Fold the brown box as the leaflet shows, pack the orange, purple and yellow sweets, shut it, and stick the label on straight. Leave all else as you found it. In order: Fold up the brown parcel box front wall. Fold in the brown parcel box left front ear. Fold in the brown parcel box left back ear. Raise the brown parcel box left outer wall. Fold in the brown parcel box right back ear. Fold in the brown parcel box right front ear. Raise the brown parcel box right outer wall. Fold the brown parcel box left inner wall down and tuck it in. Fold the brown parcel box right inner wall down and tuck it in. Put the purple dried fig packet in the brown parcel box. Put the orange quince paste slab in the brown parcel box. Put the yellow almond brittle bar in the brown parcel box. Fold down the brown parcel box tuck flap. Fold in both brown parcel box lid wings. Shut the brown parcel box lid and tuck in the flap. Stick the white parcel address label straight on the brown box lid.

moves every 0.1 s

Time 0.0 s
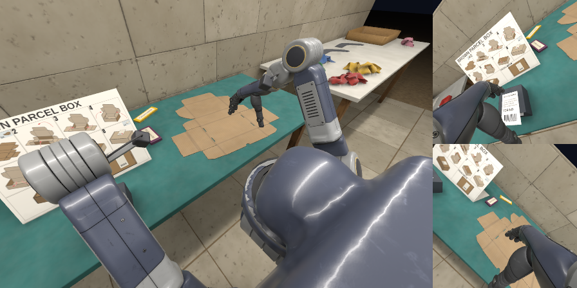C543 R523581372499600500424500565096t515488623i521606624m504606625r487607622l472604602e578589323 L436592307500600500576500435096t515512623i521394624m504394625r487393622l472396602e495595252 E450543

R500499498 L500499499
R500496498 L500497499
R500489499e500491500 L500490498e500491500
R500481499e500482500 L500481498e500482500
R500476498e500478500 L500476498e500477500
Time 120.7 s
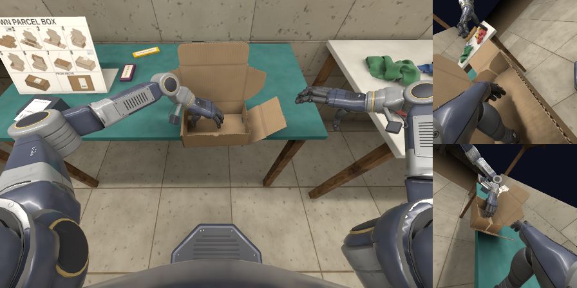C558 R582614350466593517418462543096t515463606i521630607m504630608r487631604l469625583e611600262 L489640360500599510400500497084t515503625i521403626m504403625r487403622l472403606e406579305 E500558

L499515498
L499513498e502504500
L499510499
L499510499
L499511499
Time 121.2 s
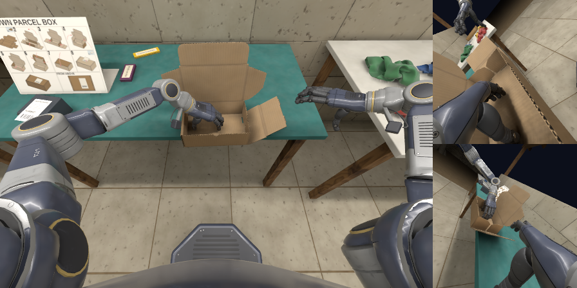C558 R582614350466593517418462542096t515463606i521630607m504630608r487631604l469625583e611600263 L489643361501599511400501496085t515504624i521404626m504403625r487403622l472403606e407581306 E500558

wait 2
Lt501499500
hold
Rt501502503i500497504m500499502
Rt501509508i500494507m500494506r500497504l501499502 Li500498499
Rt503515512i500482514m500485512r500493507l501494508
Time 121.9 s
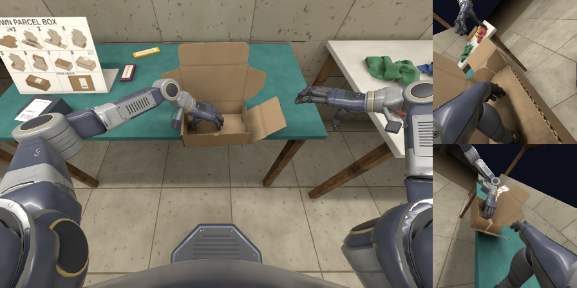C558 R582614350466593517418462542096t515466609i521628610m504629610r487630605l469625583e611600263 L489643361501599511400501496085t515504624i521404626m504403625r487403622l472403606e407581306 E500558

Rt501520513i500480513m500482513r500483514l501490512
Rt501516510i500486509m500487510r500480513l502482516 Lt501498500
Rt501510506i500491505m500490507
Rt500505502m500493503r500491505l501491507 Li500498500
Rt498502501l500498501
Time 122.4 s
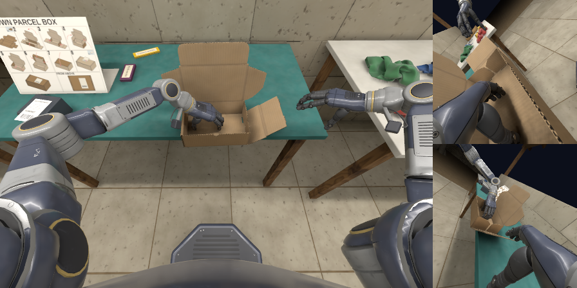C558 R582614350466593517418462542096t517487623i521607624m504609625r487609620l472604603e611600263 L489643361501599511400501496085t515504624i521404625m504403625r487403622l472403606e407581306 E500558

R499502501t498505502i500494502m500494501r500493501l500497502 Lt502497501
R497512504500498500500m500499500
R495523508500496500500t499509502i500494502m500499500e496502508
R494528511500496500500t500503501i500498500m500497500l500499500e495502510 Lt502497501
R495529511500496500500t500505501i500497500m500498500e494503511
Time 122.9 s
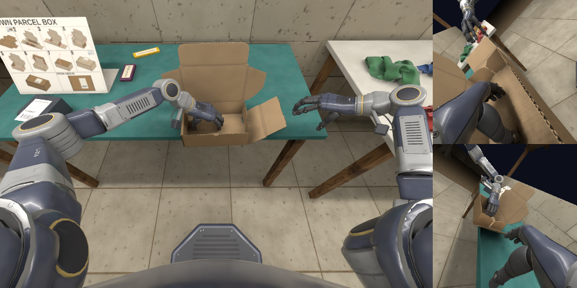C558 R581622353465593516416462539093t515495625i521600626m504604625r488601622l472601604e609601266 L489643361500599511400501496085t515504624i521403625m504403625r487403622l472403606e407581306 E500558

R495529510501495500500t500510502i500495501m500497501e493504512
R493527509501495500500t499500500i500500501m500499500e493503513
R487515508501494502500t500495499i500503500m500498500l501498501 Lt502497501i501498501
R481503506501492505500m500501499l500500501
R478498504502491506500t500501500i500499500m500501500
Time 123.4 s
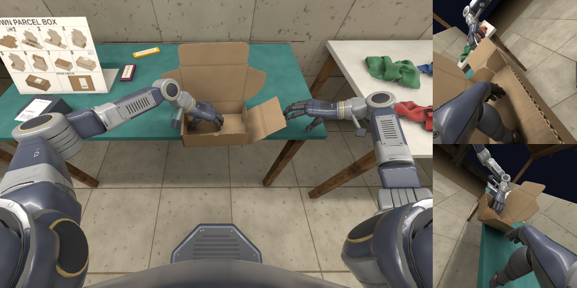C558 R575633357460591513414458528092t515494625i521601626m504601625r487601622l472600604e605602273 L489643361501599511400501496084t515503625i521404626m504403625r487403622l472403606e407581306 E500558

R478497504502491506500t500498500i500501500m500501500l500501500 Li500497500
R480495503502492508500m500499500 L499511499i500496499l500499500
R480493502502493511500t500496499i500503499m500501500r500501500l500501500 Lt500495501i500499500m500502501
R480492502502494513500m500501500 Lt500490501i500503500m500503500
R480492503502493513500t500498499i500502499m500502500r500502500l500502499 Lt500487501i500505500m500503500
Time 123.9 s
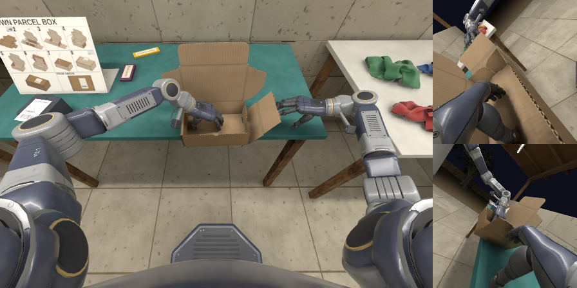C558 R563629359443582509420442514095t515492624i521602625m504602625r487602622l472601604e600603280 L489643361500599511400501496085t515503625i521402626m504404625r487403622l472402606e407581306 E500558

R480492503502493513500r500502500l500502499 Li500505501m500503500
R479492502502493513500i500501500 Li500506501
R475493501501493513500t500499500e488500515 Lt501490501i500505501m500500501
R471495502500492513500e485499517 Lt500493501i500504500
R467495502500491513500e481499520 Lt500495501i500503500m500499500
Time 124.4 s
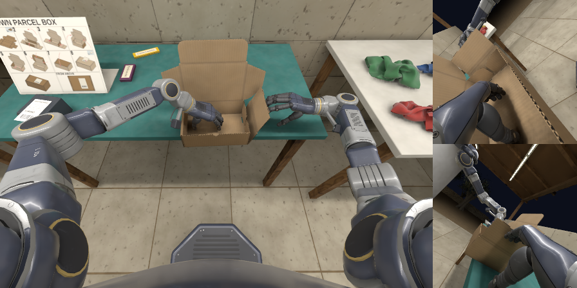C558 R550625360424564502436424502096t515490624i521601626m504602625r487604622l472602603e593603288 L489643361500599511400501496083t515503625i521403626m504407626r487403622l472403606e406581306 E500558

R469495502500492512500e480498518 Lt500496501i500501500m500498500
R481497501500496508500i500502499 Lt501497501m500497500
Ri500501500 Lt501498500
R500500499500500500500 Li500501500
Lt501499500
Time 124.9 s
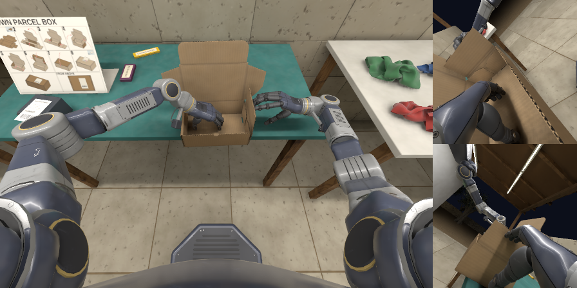C558 R541623360416555497445416498096t515490624i521603625m504603625r487604622l472602603e588604293 L489643361500599511400501496083t514503624i521402625m504406625r487403622l472403606e407581306 E500558

R499500500
R498500501500500499500t500499500i500501500m500502500r500501500l500501500 Lt501499500
R497500501500499498500
R495500501500499496500
R490500500500500496500
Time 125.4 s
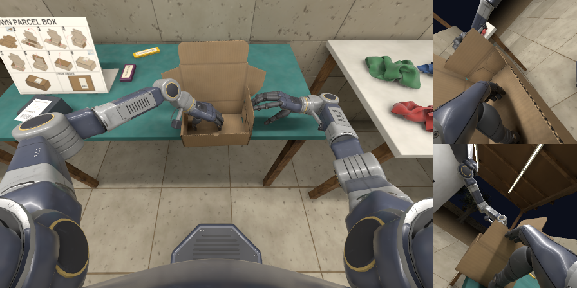C558 R540623360418557496443418497096t515489623i521603625m504604625r487605622l472601604e588603293 L489643361500599511400501496084t514503624i521402625m504406625r487403622l472403606e407581306 E500558

R487499499500500496500t500501500r500499500
R485499499501500496500m500499500
R485499499501500495500t500504501i501500500r500497500l500499500 Lt501499500
R487500499500500494500t500509502i500497501m500499500
R488501499500500493500t500516504i500493502m500497501r500496500l500498501
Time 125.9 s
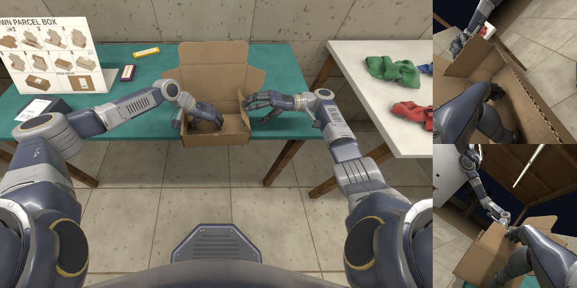C558 R534623360423564496436423497094t515493624i521601626m504602625r487602622l473598605e588605291 L489643361500599511400501496084t514503624i521402625m504406625r487403622l472403606e407581306 E500558

R488501499501500492500t501525503i499488502m500494500r500497500
R488501499501500491500t501522502m500495501r500496500l499501500
R489502500500500491500t501522499i500489501m500494500r500497500l499501500e504496500
R490503500500500491500t500509498i500494500r500496500l499499500e504496501
R491505500500500491500t501510497i500491500m500495500r500496500l500498501e503497501
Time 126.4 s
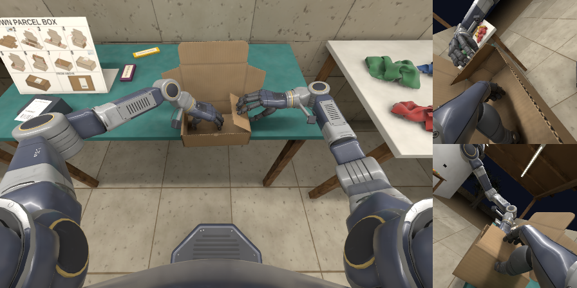C558 R528624359434575497425434496053t516524627i521589628m504594626r488597622l472597606e590604291 L489643361500599511400501496084t514503624i521402625m504406625r487403622l472403606e407581306 E500558

R491507500500500491500t499487497i500494498m500488499r500485500l500492503e502497501
R491508500501500491500t499476497i500502497m500497499r500495500l500498501
R489509499501500490500t499476498i501501497m500498500r500496500l500497501
R491509500500500490500t500487499
R493507500500500490500t500502500i500498500m500498500r500498500l500497501
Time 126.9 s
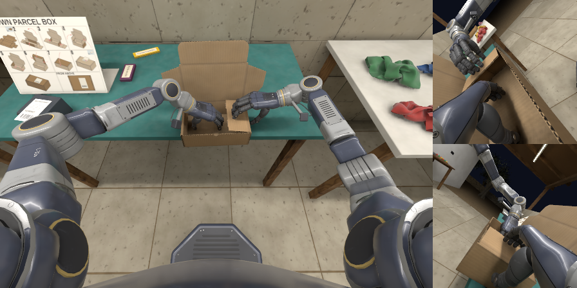C558 R525627359447585497415447496071t515502624i521588625m504588625r487589622l472591608e591602292 L489643361500599511400501496084t514503624i521402625m504406625r487403622l472403606e407581306 E500558

R495507500501500490500t500506501m500497500
R497506500501500491500t500507501i500496501m500496500r500496500l500496501
R498506500500500491500i500496501m500499501r500493500l500493500
R498507500500500490500t501507500i500495500m500499500
R498507500501500490500
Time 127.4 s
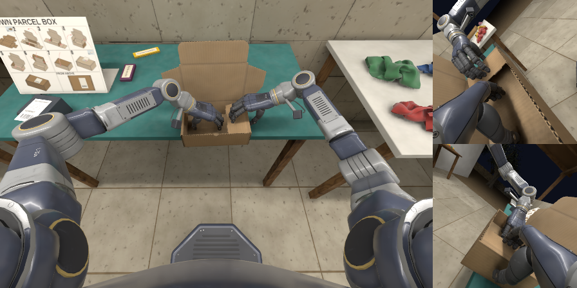C558 R524631359463593498407463495061t515509624i521584625m504585625r488583622l472584610e591600294 L489643361500599511400501496084t514503624i521402625m504406625r487403622l472403606e407581306 E500558

R499507500501500491500t500506500i500494500m500497500r500496500l500497500
R500507500500501492500t500506500i500494500m500496500r500496500l500496500
R501507500500500493500i500494500r500496500e502493503
R501507500501500493500t500505500i500494500m500496500r500496500l500496500
R501506500501500495500t500505500i500494500m500496500r500496500l500496500
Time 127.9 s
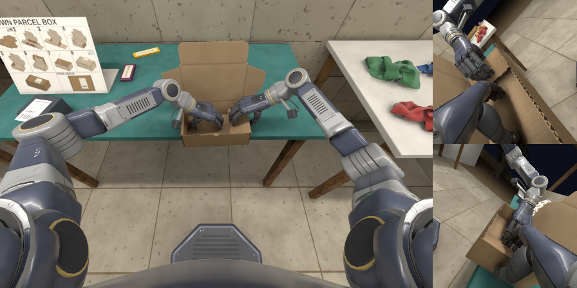C558 R524635359477597499403477495050t515516624i521579625m504581625r488577622l472579609e592597296 L489643361500599511400501496084t514503624i521402625m504406625r487403622l472403606e407581306 E500558

R500504500500500497500t500505500i500494500r500496500
Rt500505499i500495500m500497500r500496500l500497500
Rt500506499i500495500m500497500r500496500l500497500
Rm500497500l500497500
R500502500t500507499i500495499r500499500l500497500
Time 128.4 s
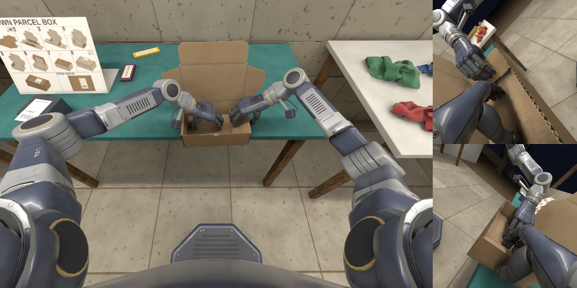C558 R524636359482598499402482495042t515518624i521574625m504576625r488572622l472573609e592597296 L489643361500599511400501496084t514503624i521402625m504406625r487403622l472403606e407581306 E500558

R500504500500500498500t500507499i499495499m500497499r500499500
R500506500500500495500t501508499
R500506500500500493500t501509499i499494500r500498499
R500506500500500492500t501511498i500493499m500498500r500498499l501498500
R500506500500500492500t501511498i500493499m500497500
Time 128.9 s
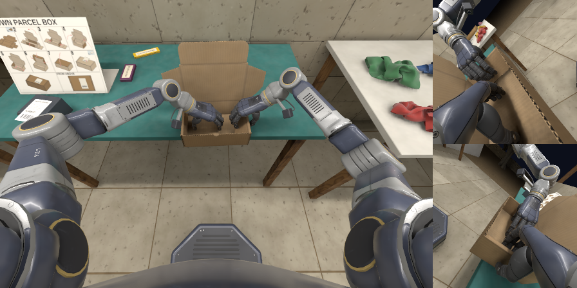C558 R525638359489599500401489495034t515522624i521570625m504573624r488570621l472571609e592595298 L489643361500599511400501496084t514503624i521402625m504406625r487403622l472403606e407581306 E500558

R499507500501500492500t501511498i500493499m500496500l500497500
R499507500501500492500t501512498i500494499
R499507500500500492500t501513498i500494499m500497500l500498500
R499505500500500495500t501513497i500494499m500497500r500499500l500498500
R501505500t501514497i500493499m500496500l500497500
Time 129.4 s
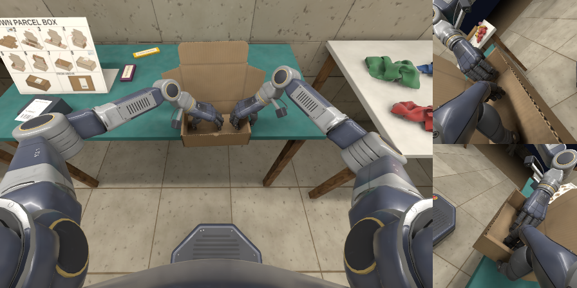C558 R526640360504600501400504495024t516527623i521565624m504568624r488569621l472567609e591592300 L489643361500599511400501496084t514503624i521402625m504406625r487403622l472403606e407581306 E500558

R502505500t501516496i500491498m500497499
R503505500t501517496i500490498m500496499r500499500l500498500
R503506500t501517495i499488497
R504506500499500500500
R504505500499500501500t501518494i499486496m500495498r500498500
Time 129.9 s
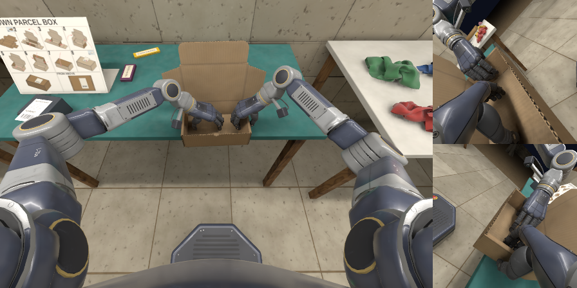C558 R527640360503600500400503495022t516530623i521566625m504567625r488568621l472565609e592592300 L490643361500599512400501496084t514503624i521402625m504405625r487403622l472403606e407581306 E500558

R505505500500500501500
R505505500500500501500t501519494i500485496m500494498
R506504500t501519494m501493498r500498500
R506504500500500500500t501520493i500483495r500497500e504498499
R507503500500500500500
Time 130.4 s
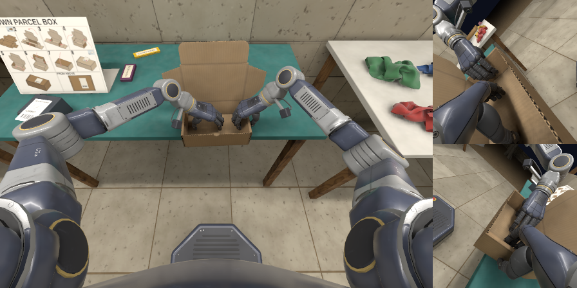C558 R528639360500600500400500495021t515532623i521567625m504568625r487567621l472565609e593593299 L490643361500599511400501496084t514503624i521402625m504405625r487403622l472403606e408581306 E500558

R507502500t502521493i499481494m500491497r500496499
R506501500
hold
hold
R504501500500500500500t501517493r501495499
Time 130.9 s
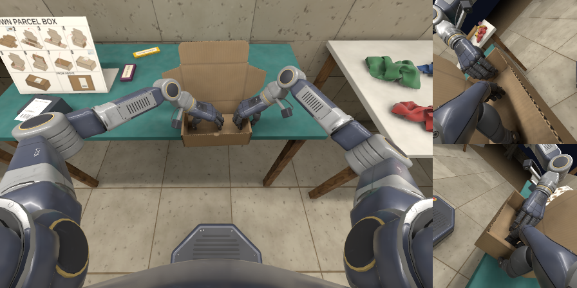C558 R529639359500600500400500495016t515535623i520565625m504566625r487566621l472565609e593592299 L490643361500599511400501496084t514502624i521402625m504405625r487403622l472403606e407581306 E500558

hold
Rt502519492i500479493m501489496l500496500
hold
Rr500496499
hold
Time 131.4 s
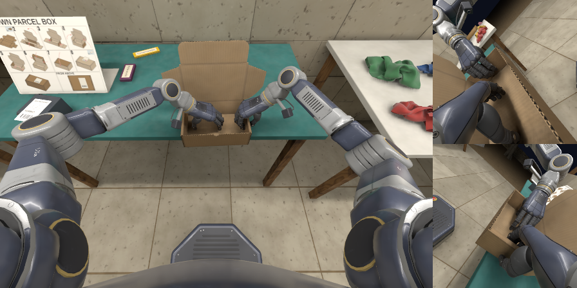C558 R529639359500600500400500495005t515539621i522557624m505558622r488561620l472561609e593592298 L490643361500599511400501496084t514503624i521402625m504405625r487403622l472403606e407581306 E500558

Rt502518493i499486495m500497500r500499500l501498500
Rr500499500
R501499499499500500500t501516494l500498500
R500499498495499500500t501512496i498489496l500498500
R500498495491499500500t500506498i498491497m500498499r500501501
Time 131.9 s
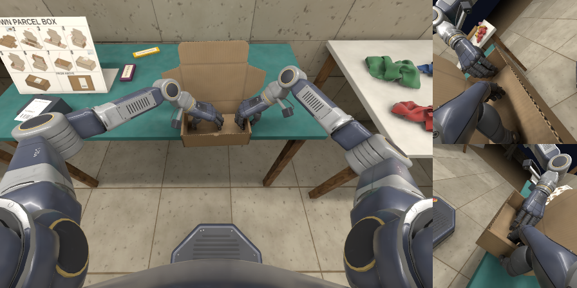C558 R529639359500600498400500495005t515539622i522558625m505559624r488560620l472559609e593592299 L490643361500599511400501496084t514503624i521402625m504406625r487403622l472403606e407581306 E500558

R500497492487498501500t500502500i499493498m500499500
R500496491484498501500t501500500i500495499m499500500
R499495491483498501500t502499501i500497500m499501501
R499496490483497501500t502498500m500502501
R499497491483497501500t502498500i500498499
